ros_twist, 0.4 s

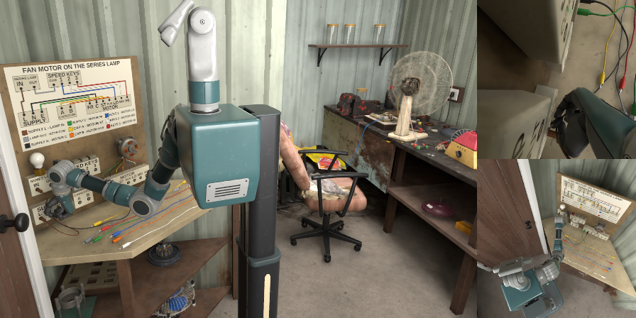R 543 -514 862, 75 -6 -66, -64 -35 -68, 0, tips 5 38 104, 19 53 108, 7 44 65, -10 41 58, -22 41 52. Base. Camera 248 788 1520, -31 -88 -35, -94 34 0

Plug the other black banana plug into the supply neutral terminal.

twist: {linear: {x: -0.001, y: 0.001, z: 0.001}, angular: {x: 0.00, y: 0.00, z: 0.00}}
gripper: {position: 0.011}
thumb: {thumb_x: 0.013, thumb_y: -0.036, thumb_z: 0.011}
index: {index_x: -0.005, index_y: 0.041, index_z: 0.010}
middle: {middle_x: 0.000, middle_y: -0.004, middle_z: 0.010}
ring: {ring_x: 0.000, ring_y: -0.001, ring_z: 0.008}
little: {little_x: 0.002, little_y: -0.005, little_z: 0.013}
cmd_vel: {linear: {x: 0.000, y: 0.000}, angular: {z: 0.000}}
